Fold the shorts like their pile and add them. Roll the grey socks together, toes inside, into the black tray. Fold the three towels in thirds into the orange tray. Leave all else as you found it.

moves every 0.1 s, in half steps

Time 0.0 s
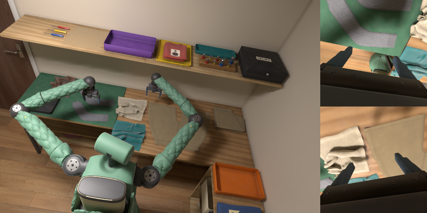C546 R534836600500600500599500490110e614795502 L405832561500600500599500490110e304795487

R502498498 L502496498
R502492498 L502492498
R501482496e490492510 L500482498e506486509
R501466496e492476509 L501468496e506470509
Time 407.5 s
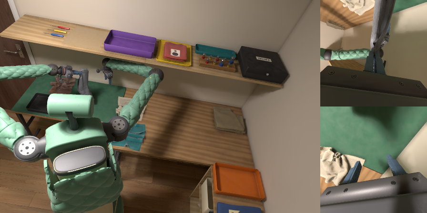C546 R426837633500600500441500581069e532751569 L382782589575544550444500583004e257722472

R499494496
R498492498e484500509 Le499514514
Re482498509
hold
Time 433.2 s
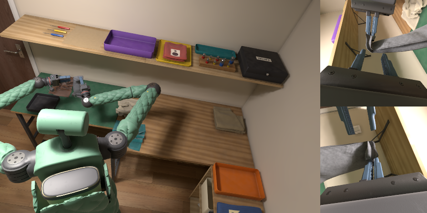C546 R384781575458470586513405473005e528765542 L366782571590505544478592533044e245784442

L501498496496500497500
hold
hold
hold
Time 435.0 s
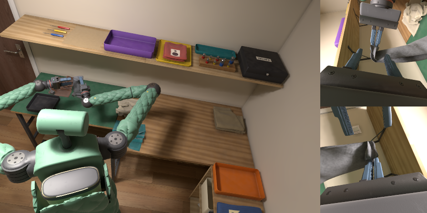C546 R384781574458469585514405472005e528765542 L371781562590505544479593532060e243782438

L529498509
L530498512
L530496512
L530496512
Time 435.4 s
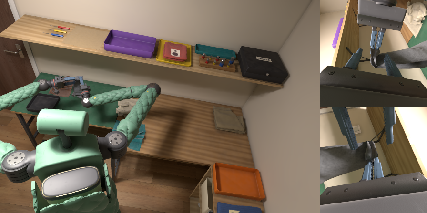C546 R384781575458469585514405473005e528765542 L377781566590505544479593532060e246782444

L528498511
L528498511
L528496511
L526496511
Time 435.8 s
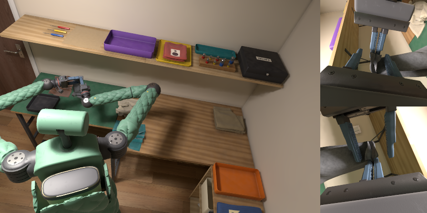C546 R384781575458469585514405473005e528765542 L383781569590505544479593532060e249781449

L521498508
R501496496 L516498503
L508496500
L502496498
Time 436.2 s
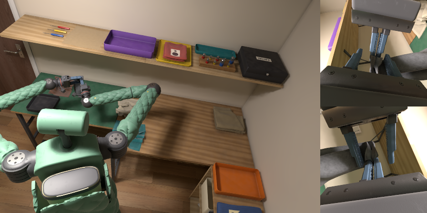C546 R384781574458469585514405473005e528765542 L386781570590505544479593532060e251780452

hold
hold
hold
hold
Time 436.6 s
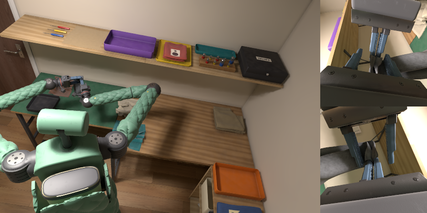C546 R384781574458469585514405473005e528765542 L386781570590505544479593532060e251780452

hold
hold
hold
hold
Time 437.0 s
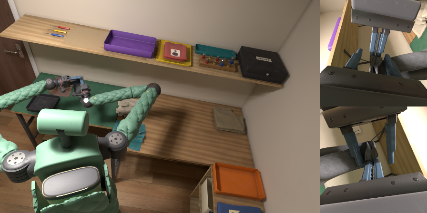C546 R384781574458469585514405473005e528765542 L386781570590505544479593532060e251780452

hold
hold
hold
hold
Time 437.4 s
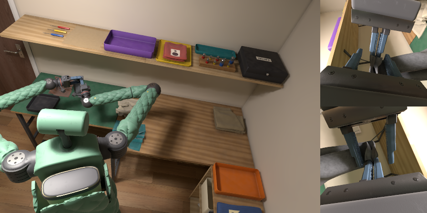C546 R384781574458469585514405473005e528765542 L386781570590505544479593532060e251780452

hold
hold
hold
hold
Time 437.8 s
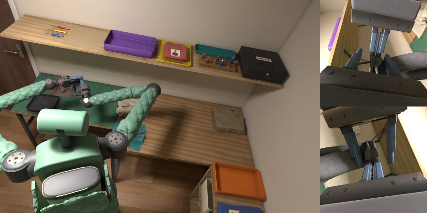C546 R384781574458469585514405473005e528765542 L386781570590505544479593532060e251780452

hold
hold
hold
hold
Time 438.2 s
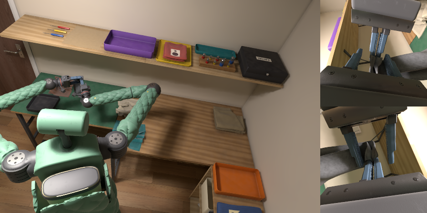C546 R384781574458469585514405473005e528765542 L386781570590505544479593532060e251780452

hold
hold
hold
hold
hold
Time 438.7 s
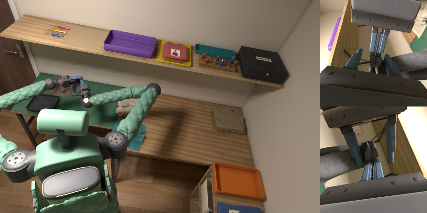C546 R384781574458469585514405473005e528765542 L386781570590505544479593532060e251780452

hold
hold
hold
L500496500
L497494506
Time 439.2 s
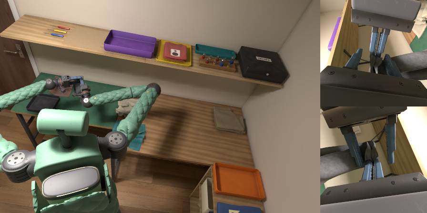C546 R384781574458469585514405473005e528765542 L386781570590505544479593532060e252780452

L494494511
L491492517
L488492520
L488492520e512502514
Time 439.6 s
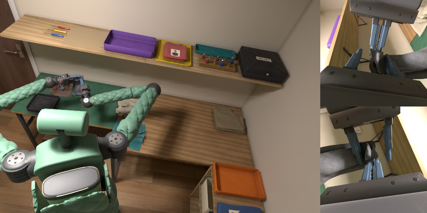C546 R384781574458469585514405473005e528765542 L384781574590505544479593532060e253780454

L492492513e512500514
L495492507e510504512
Le508510510
hold
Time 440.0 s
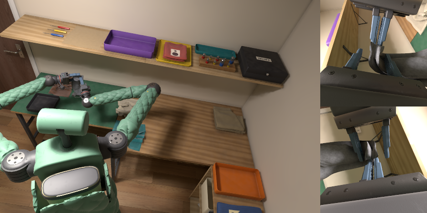C546 R384781574458469585514405473005e528765542 L383780577590505544479593532060e253779455

hold
hold
L498496500500500500492
L497496504
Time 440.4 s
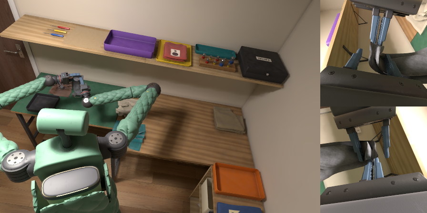C546 R384781574458469585514405473005e528765542 L383780577590505544479593532058e253779455

L497496506
L497496504500500500492
hold
L498496498500500500492
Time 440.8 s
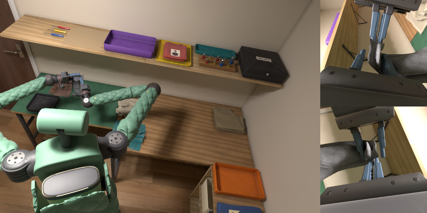C546 R384781575458469585514405473005e528765542 L382780578590505544479593531044e253779455

hold
L498496498500500500492
hold
L500498498502500500492
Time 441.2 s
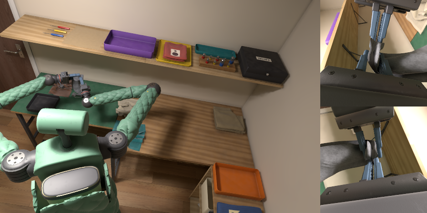C546 R384781574458469585514405472005e528765542 L382780578590505544479593531028e253779455

hold
L501496496500500500492
hold
L499496496500500500495
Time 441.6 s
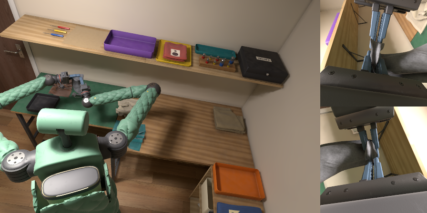C546 R384781574458469585514405472005e528765542 L382780578590505544479593532012e253779455

hold
L500498498500500500497
hold
hold
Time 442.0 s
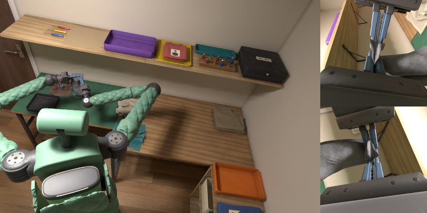C546 R384781575458469586514405473005e528765542 L382780578590505544479593532004e254779455

L498498498
hold
hold
hold
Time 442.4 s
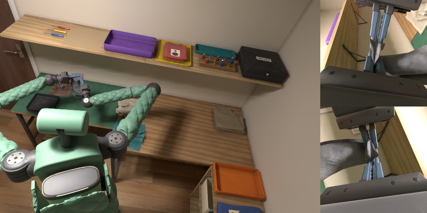C546 R384781574458470586514405473005e528765542 L382780578590505544480593532004e254779455

hold
hold
hold
hold
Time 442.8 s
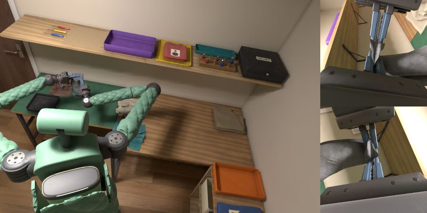C546 R384781575458470586514405473005e528765542 L382780578590505544480593532004e254779455

hold
hold
hold
hold
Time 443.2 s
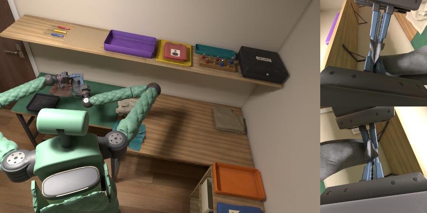C546 R384781575458470586514405473005e528765542 L382780578590505544480593532004e254779455

hold
hold
hold
hold
hold
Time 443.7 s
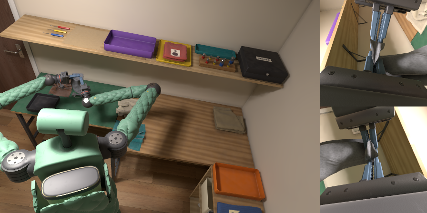C546 R384781575458470586514405473005e528765542 L382780578590505544480593532004e254779455

hold
hold
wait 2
R500496498502500500535
hold
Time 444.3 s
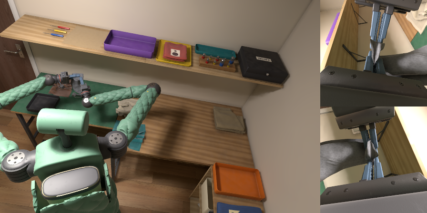C546 R384781575458469585513405472005e528765542 L382780578590505544480593532004e254779455

hold
hold
R499496496
hold
hold
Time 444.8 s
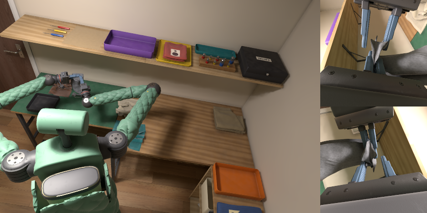C546 R384781574458469585514405472040e528765542 L382780578590505544479593532004e253779455

hold
R501498496
R502500490
R504504480
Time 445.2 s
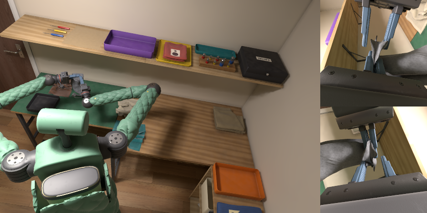C546 R385781573458469585514405472040e528765542 L382780578590505544479593532004e253779455

R506508469
R511510461
R516512458e504512499
R522510461498500500500e509510496
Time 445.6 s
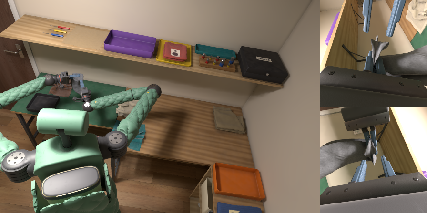C546 R388784566458469585514405472040e529768541 L382780578590505544479593532004e253779455

R526504470498500498500e520506492
R530502479496500497500e525500488
R534498482493500497500
R539496485491500496500
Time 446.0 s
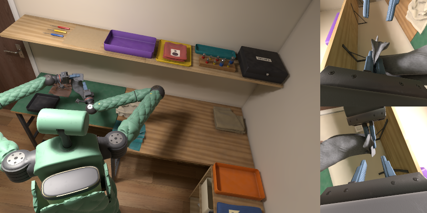C546 R395785561457474587511403477040e536767538 L382780578590505544479593532004e254779455

R543494486491500496500
R545494488491500494500
R543490490493500495500e546484474
R536490493494500497500
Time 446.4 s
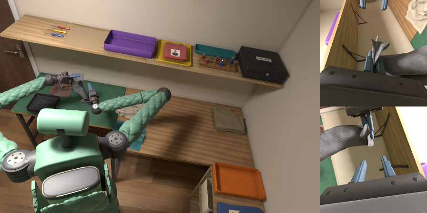C546 R404784560457481588508402483040e547765532 L382780578590505544479593531004e253779455

R525492495496500499500
R513496496
R503494496 L498498498
R501496496500500498500
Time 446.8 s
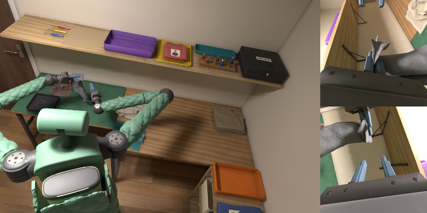C546 R407784559456482588508402484040e552764529 L382780578590505544479593531004e254779455

hold
R499496496
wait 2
R496496497
hold
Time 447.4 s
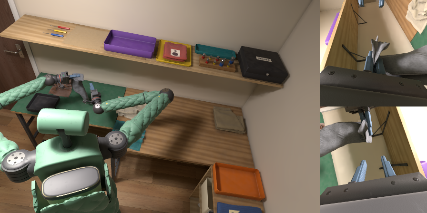C546 R407783559456483588507402484040e552764529 L382780578590505544479593532004e254779455

hold
hold
L499496496504500503500
L499496496507500505500
L498496498515500509500
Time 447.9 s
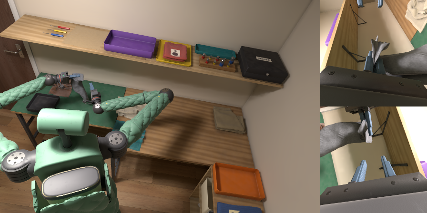C546 R407783559456483588507402484040e552764529 L382780578590506544478592533004e253779455

L498496498520502512500
L500496498526502515500
L501496496529502518500
L499498496529502518500
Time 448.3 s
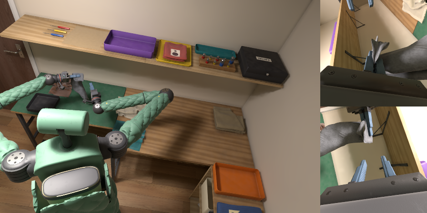C546 R407783559456483588507402484040e552764529 L382780578589507544470582548004e254779455

L499498496529504518500
L498498498531504520500
L498496498531504520500
L501496496531504518500
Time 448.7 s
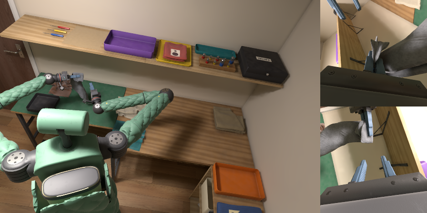C546 R407783559456483588507402484040e552764529 L382780578589510544460565565004e254780456

L501496496531504518500
L500496498531504518500
L498496498529504518500
L499496496529504518500
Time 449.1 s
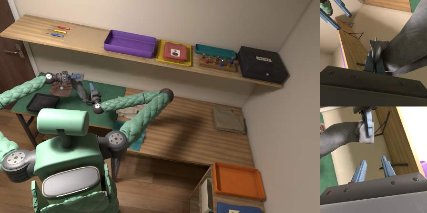C546 R407783559456483588507402484040e552764529 L382780578589513544455539580004e255782456

L499496496531504518500
L501498496531504518500
L500498498530506516500
L500496498532506516500
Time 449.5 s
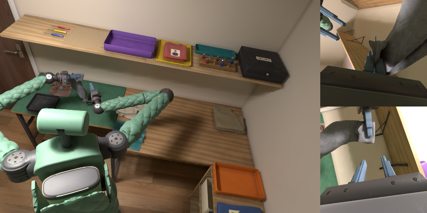C546 R407783559456483588507402484040e552764529 L383780578589515543455514588004e255785456

L498496498532504516500e511520508
L499496496531504518500
L499496496531506518500
L501496496530506516500
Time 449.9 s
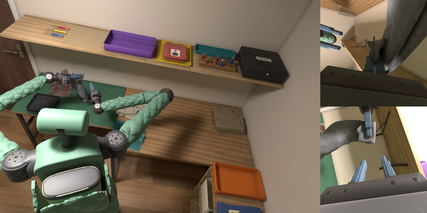C546 R407783559456483588507402484040e552764529 L383780578588516544458487590004e256787456

L498498498530504516500
L498496498532504516500
L498496498532504516500
L500498498532504516500
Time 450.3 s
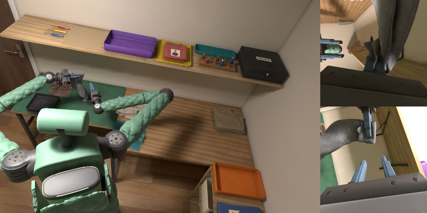C546 R407783559456483588507402484040e552764529 L383780579588517544463465586004e256790456

L498498498531504518500
L498496498531504518500
L498496498531504518500e511518508
L500498498530504516500
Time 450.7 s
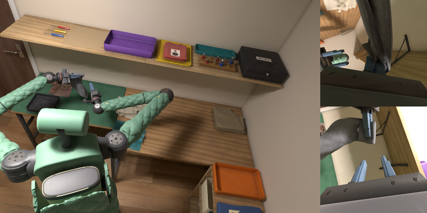C546 R407783559456483588507402484040e552764529 L383780579587518546472442576004e257793456

L498496498530504516500
L498496498532504516500
L501496496531504518500e509514506
L501496496531504518500
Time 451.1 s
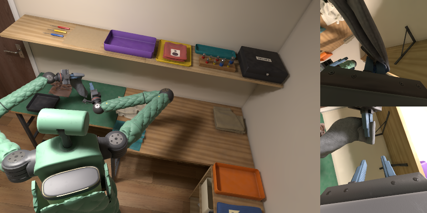C546 R407783559456483588507402484040e552764529 L383781579586518547484421559004e258795456

L498494498529504518500
L498498498529504518500
L500498498531502518500
L500498498531502518500
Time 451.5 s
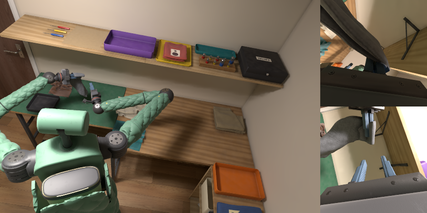C546 R407783559456483588507402484040e552764529 L383780579585519549496410543004e258797456

L500496498529504518500
L498496498529504518500e509516506
L498496498531502518500
L498494498531502518500
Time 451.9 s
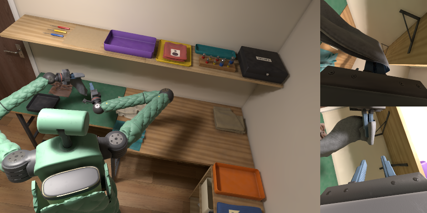C546 R407783559456483588507402484040e552764529 L383780580583519552511402518004e258798456

L500496498529502518500
L500496498529502518500
L498496500529500520500e505504505
L498498500529500520500
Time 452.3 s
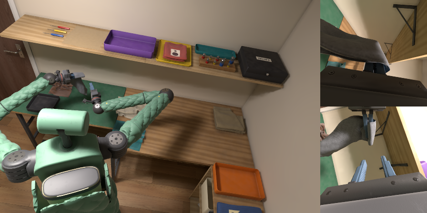C546 R407783559456483588507402484040e552764529 L383780580581519555525403497004e258798456

L498496498529500520500
L498496498529500520500
L498496498529498522500e503494505
L498498500527498521500
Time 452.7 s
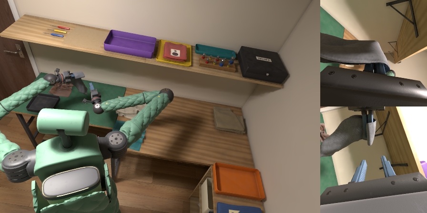C546 R407783559456483588507402484040e552764529 L383780580578519559539411477004e258797456

L498496500529498522500
L498498498529500522500
L498496498527500521500
L498496500526498523500e501488506
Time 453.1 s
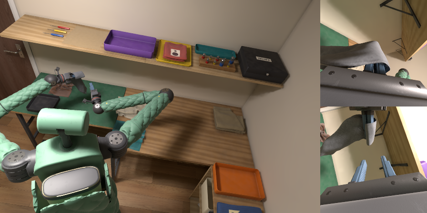C546 R407783559456483588507402484040e552764529 L382780581575519563552425460004e257795455

L498496500526498523500
L498496498526500523500
L500496498526500523500
L500496498526500525500
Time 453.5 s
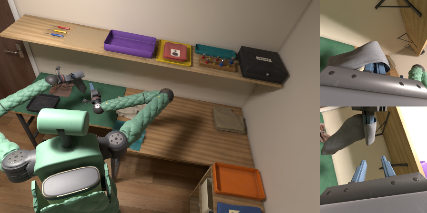C546 R407783559456483588507402484040e552764529 L382780582571519568564444447004e257793455

L500498498526500525500
L498498498524500525500
L499498496524500525500e501484506
L499496496522500522500
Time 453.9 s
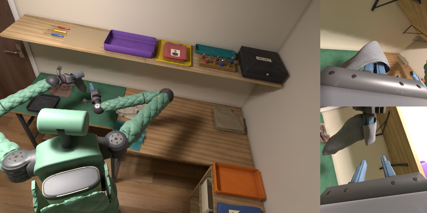C546 R407783559456483588507402484040e552764529 L382780582568519571573468439004e256792456

L498496498519502518500
L500496498514502513500
L500496498508500510500
hold
